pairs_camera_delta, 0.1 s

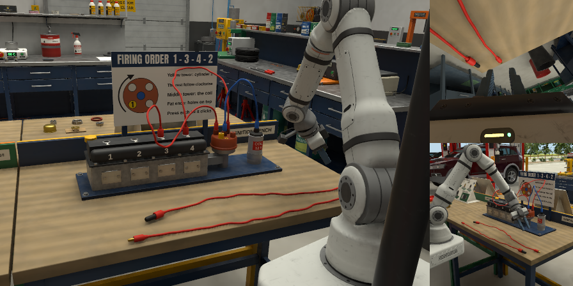R 364 46 1277, 54 68 50, -10 -54 84, 28. Base. Camera 559, 4 -95 -32

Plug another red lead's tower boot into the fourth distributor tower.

position x=+12 y=+17 z=+3 rotation rx=-2.4 ry=-2.4 rz=-8.9
